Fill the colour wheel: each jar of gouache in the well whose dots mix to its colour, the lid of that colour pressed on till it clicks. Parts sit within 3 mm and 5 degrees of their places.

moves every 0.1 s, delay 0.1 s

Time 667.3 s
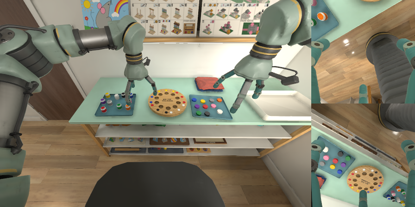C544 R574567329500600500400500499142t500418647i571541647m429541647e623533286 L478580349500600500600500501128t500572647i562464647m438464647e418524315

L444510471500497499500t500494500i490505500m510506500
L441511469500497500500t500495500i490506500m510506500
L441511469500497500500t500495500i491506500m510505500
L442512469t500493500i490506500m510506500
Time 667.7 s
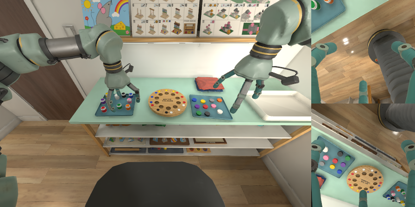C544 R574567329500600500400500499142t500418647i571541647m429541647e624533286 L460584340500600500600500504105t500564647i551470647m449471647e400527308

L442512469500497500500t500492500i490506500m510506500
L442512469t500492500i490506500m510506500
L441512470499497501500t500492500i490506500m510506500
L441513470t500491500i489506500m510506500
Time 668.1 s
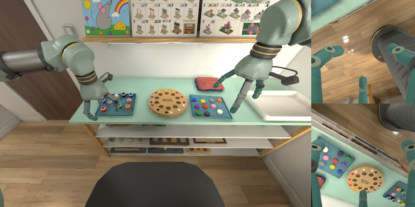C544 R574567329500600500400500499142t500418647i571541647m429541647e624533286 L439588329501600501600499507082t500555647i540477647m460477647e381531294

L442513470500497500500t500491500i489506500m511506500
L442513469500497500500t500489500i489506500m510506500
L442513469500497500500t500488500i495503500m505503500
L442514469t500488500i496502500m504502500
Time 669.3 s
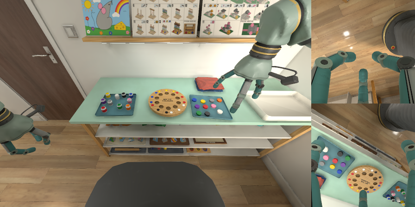C544 R574567329500600500400500499142t500418647i571541647m429541647e624533287 L379605299501600500599499517037t500528647i523487646m477487646e353554237

L445521471500498501500e504519462
L446523472500498501500e505518465
L449526473500497501500
L453530475
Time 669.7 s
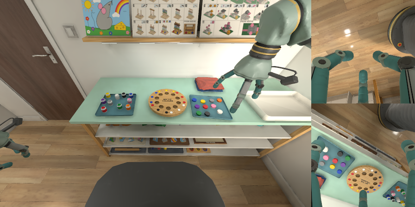C544 R574567329500600500400500499142t500418647i571541647m429541647e624533287 L360613290501600500598499519041t500529647i525485647m475486647e354562221

L462530479500498501500
L475527486
L488519492
L496509497
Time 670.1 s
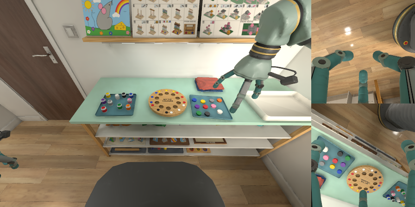C544 R574567329500600500400500499142t500418647i571541647m429541647e624533287 L347624284500600500598500522041t500529647i525485647m475486647e356565214

hold
hold
L501498499
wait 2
L502497498
hold
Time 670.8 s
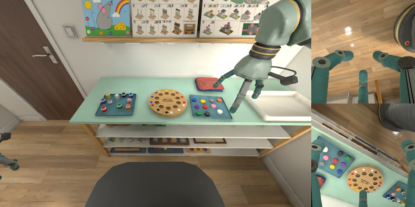C544 R574567329500600500400500499142t500418647i571541647m429541647e624533287 L347625283500600500598500522041t500529647i525485647m475486647e356565213

hold
hold
hold
B503499497
B510497489
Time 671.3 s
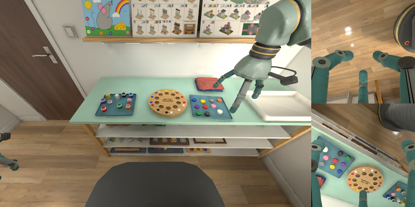C544 R574567329500600500400500499142t500418647i571541647m429541647e624533287 L347625283500600500598500522041t500529647i525485647m475486647e356565213

L501498500 B521493477
B533489465
B543485455
B551483447
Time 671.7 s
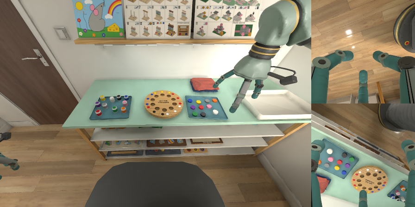C543 R575566330500600500400500499142t500418647i571541647m429541647e625534289 L347625284500600501598500522041t500529647i525485647m475486647e357565215

B556481441
B558480438
B557479438
B553480442
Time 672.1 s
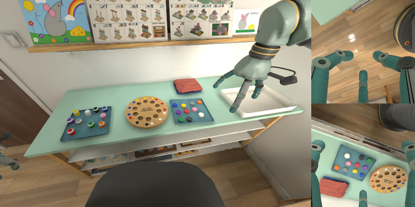C544 R575567330500600500400500499142t500418647i571541647m429541647e625533287 L347625283500600500598500521041t500529647i525485647m475486647e356565213

B548483448
B540486457
B530490467
B519494480
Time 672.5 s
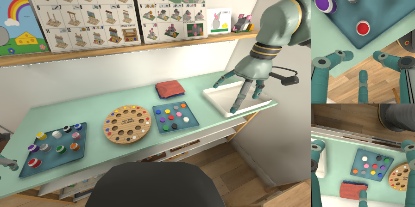C544 R574567329500600500400500499142t500418647i571541647m429541647e624533285 L347625282500600500598500522041t500529647i525485647m475486647e355565211

hold
hold
hold
hold
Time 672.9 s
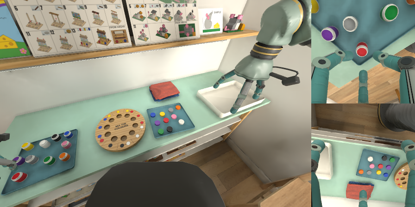C544 R574567328500600500400500499142t500418647i571541647m429541647e624533285 L347625282500600500598500522041t500529647i525485647m475486647e356565211

hold
hold
hold
hold
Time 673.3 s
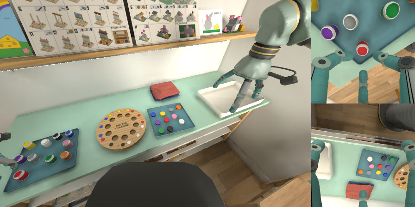C544 R574567330500600500400500499142t500418647i571541647m429541647e624533287 L347625283500600500598500521041t500529647i525485647m475486647e356565213

hold
hold
Le499493502
R501500500 Le498487503
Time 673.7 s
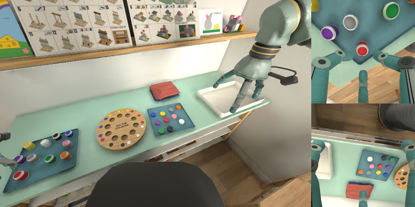C544 R574567329500600500400500499142t500418647i571541647m429541647e624533287 L347625283500600500598500522041t500529647i525485647m475486647e356565213

Le498483502
Le498484502
Le498483502
Le498483503
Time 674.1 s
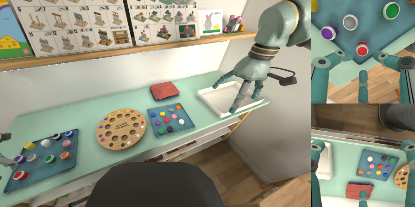C544 R574568330500600500400500499142t500418647i571541647m429541647e624534287 L347625283500600500598500522041t500529647i525485647m475486647e355561213

Le498484504
Re499500501 L501498500e499484505
Le500485504
hold
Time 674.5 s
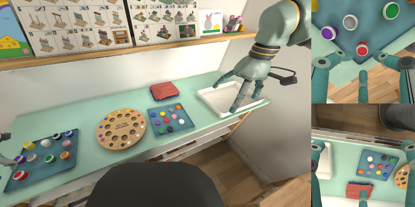C544 R574567330500600500400500499142t500418647i571541647m429541647e624534287 L347625283500600500598500522041t500529647i525485647m475486647e355555214

hold
hold
hold
L500508498
L499518497
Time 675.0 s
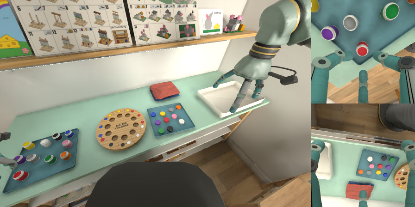C544 R574567330500600500400500499142t500418647i571541647m429541647e624533287 L347625283500600500598500522041t500529647i525485647m475486647e355552214

L498525496
L498523496
L499521497
L500519498
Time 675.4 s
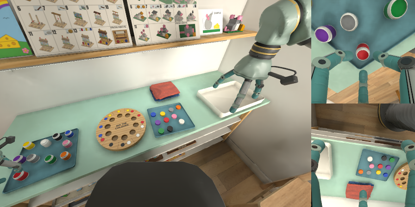C544 R574567330500600500400500499142t500418647i571541647m429541647e624533287 L346632282500600500598500522041t500529647i525485647m475486647e355553215

L501519499
L501517499
L501513499
L500508499
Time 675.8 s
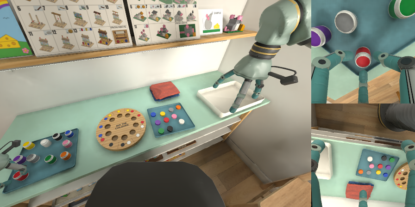C544 R574567330500600500400500499142t500418647i571541647m429541647e624533287 L346639282500600500598500521041t500529647i525485647m475486647e354553217

L500503499
hold
L501499499
Lt500496500i496502500m504502500
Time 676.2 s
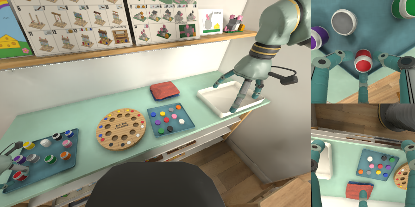C544 R574567329500600500400500499142t500418647i571541647m429541647e624533287 L346642282500600500598500522041t500529647i525485647m475486647e354554218

Lt500490500i496503500m505503500
Lt500495500i496503500m505503500
Lt500495500i495503500m505503500
Lt500499499i499501499m502501499
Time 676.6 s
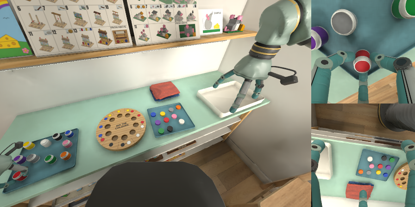C544 R574567330500600500400500499142t500418647i571541647m429541647e624533287 L346642282500600500598500522031t500523647i521488647m479488647e354554218

Lt500492497i492505496m509505496
Lt500486494i484509492m516509491
Lt500483492i479512489m521512488
L501496499m520512489
L504486501
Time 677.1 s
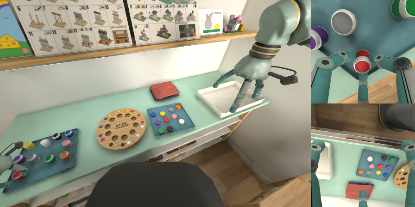C544 R574567330500600500400500499142t500418647i571541647m429541647e624533287 L346642282500600500598500522028t500521646i520488646m481489646e354554218

L508474504t500485493
L521465513
L533463522
L546470531
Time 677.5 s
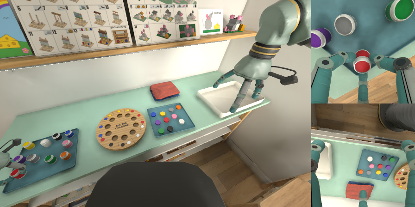C544 R574567329500600500400500499142t500418647i571541647m429541647e624533287 L348635283500600500598500522028t500521646i520488646m481489646e354553217

L551480535
L555490537
L555495537
L556497537
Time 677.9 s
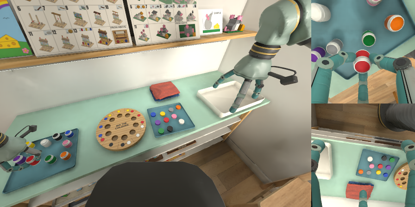C544 R574567330500600500400500499142t500418647i571541647m429541647e624533287 L365627295500600500598500522028t500521646i520488646m481489646e353553227

L555498537
L556498537e506506560
L555499537e510505562
L555498538e514502563
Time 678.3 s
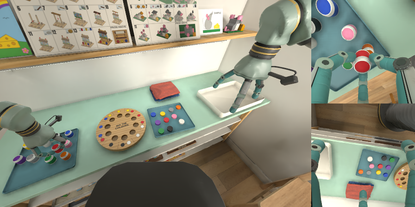C544 R574567329500600500400500499142t500418647i571541647m429541647e624533287 L384627308500600500598500522028t500521646i520488646m481489646e354557245

L555499537
L555498537
L555498537
L555499537
